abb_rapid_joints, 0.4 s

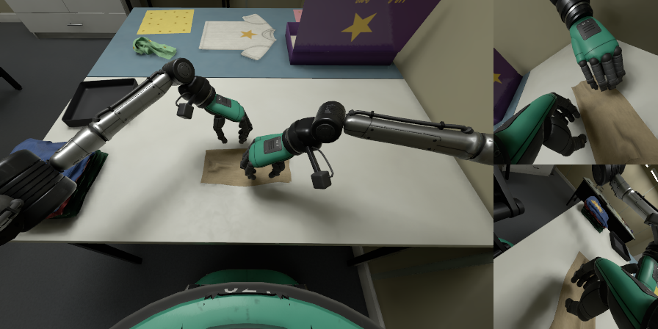R joints 71 51 -88 116 80 -46 -30, 389 -40 832, 10 -1 -100, 2 100 0, 31, tips 15 24 124, 21 70 126, 4 70 125, -13 71 122, -28 72 109. L joints 55 27 -54 79 83 -73 -48, 505 40 833, -10 -2 -100, -9 100 -1, 32, tips 15 -24 124, 21 -70 125, 4 -70 125, -12 -70 122, -27 -72 109. Torso joints 258. Base. Head 0 51. Camera 122 0 1297, 54 0 -84, 0 -100 0
T_ROB_R: MoveAbsJ [71.1,50.8,-88.2,115.9,80.3,-45.7,-30.0], vmax, fine, tool0;
T_ROB_R: g_MoveTo 30.9;
T_ROB_R: Set_thumb [14.9,23.8,124.1];
T_ROB_R: Set_index [21.0,69.8,125.9];
T_ROB_R: Set_middle [3.9,69.7,125.1];
T_ROB_R: Set_ring [-12.7,70.6,122.0];
T_ROB_R: Set_little [-27.5,72.0,109.5];
T_ROB_L: MoveAbsJ [55.3,27.2,-53.7,79.2,83.3,-73.4,-48.0], vmax, fine, tool0;
T_ROB_L: g_MoveTo 31.6;
T_ROB_L: Set_thumb [15.0,-23.7,124.4];
T_ROB_L: Set_index [21.1,-70.2,125.3];
T_ROB_L: Set_middle [4.0,-70.3,124.8];
T_ROB_L: Set_ring [-12.5,-70.3,121.8];
T_ROB_L: Set_little [-27.3,-72.4,109.4];
Set_torso [258.0];
Set_base [0.0,0.0,0.0];
Set_head [0.0,51.1];

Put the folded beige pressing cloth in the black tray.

T_ROB_R: MoveAbsJ [70.8,45.5,-88.3,111.5,81.4,-46.6,-31.8], vmax, fine, tool0;
T_ROB_R: g_MoveTo 31.1;
T_ROB_R: Set_thumb [15.1,23.7,124.2];
T_ROB_R: Set_index [21.0,69.9,125.5];
T_ROB_R: Set_middle [3.9,69.8,125.2];
T_ROB_R: Set_ring [-12.7,70.7,122.0];
T_ROB_R: Set_little [-27.5,72.2,109.5];
T_ROB_L: MoveAbsJ [54.9,24.7,-54.9,78.6,81.7,-72.0,-48.4], vmax, fine, tool0;
T_ROB_L: g_MoveTo 31.8;
T_ROB_L: Set_thumb [14.7,-23.7,124.4];
T_ROB_L: Set_index [21.2,-70.4,125.1];
T_ROB_L: Set_middle [4.0,-70.5,124.8];
T_ROB_L: Set_ring [-12.2,-70.1,121.4];
T_ROB_L: Set_little [-27.3,-72.6,109.4];
Set_base [0.0,0.1,0.0];
Set_head [0.0,51.0];
